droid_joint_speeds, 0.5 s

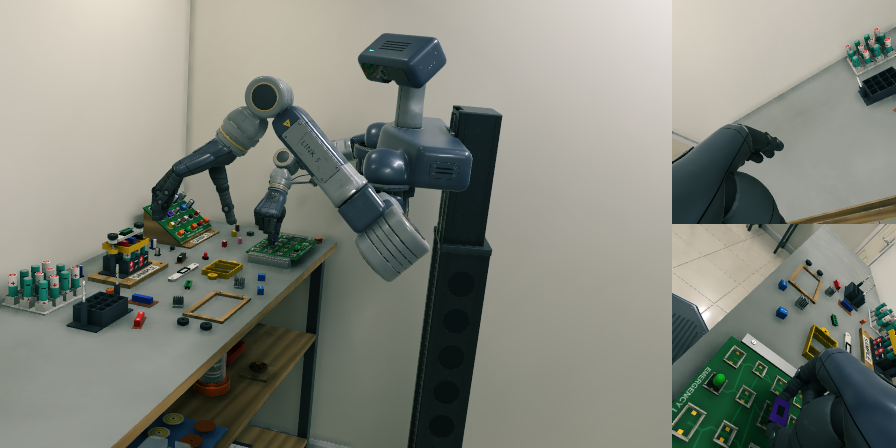R joints 91 96 -108 88 135 -71 -94, 355 -396 52, 0 0 -100, 23 97 0, 9, tips 15 30 124, 16 65 125, 6 44 63, -10 42 56, -22 41 51. L joints 90 96 -46 94 96 -97 9, 394 428 330, 0 0 -100, -100 0 0, 96, tips 15 12 123, 21 -106 124, 4 -106 125, -13 -107 122, -28 -104 102. Torso joints 516. Base. Camera 133 1589 650, 2 -97 -26, -100 -5 9

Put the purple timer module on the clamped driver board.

[-0.22, 0.05, -0.12, -0.18, 0.05, -0.13, 0.22, 1.00, 0.000, 0.000, 0.000, 0.000, 0.000, 0.000, 0.000, 0.000, 0.000, 0.000, 0.000, 0.000, 0.000, 0.000, 0.000, 0.00, -0.01, 0.00, 0.01, 0.00, 0.00, 0.00, 0.00, 0.000, 0.000, 0.000, 0.000, 0.000, 0.000, 0.000, 0.000, 0.000, 0.000, 0.000, 0.000, 0.000, 0.000, 0.000, 0.003, 0.000, 0.000, 0.000]
